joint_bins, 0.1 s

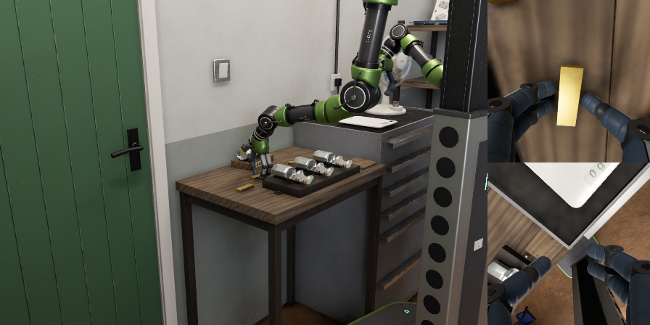R joints 7 -7 132 37 -103 131, 408 -197 285, 0 0 -100, -52 -85 0, 39, tips 0 -29 145, 12 28 146, -12 28 146. L joints 21 1 78 18 -42 151, 498 359 17, 0 0 -100, 100 4 0, 29, tips 0 23 145, 12 -22 146, -12 -23 147. Torso joints 825. Base. Camera -891 1354 558, 80 -53 -28, -56 -83 -2

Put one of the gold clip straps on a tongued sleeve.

128 128 128 128 128 128 79 128 128 128 128 128 128 128 128 128 128 128 128 128 128 128 42 128 126 128 128 129 128 128 129 128 128 128 128 128
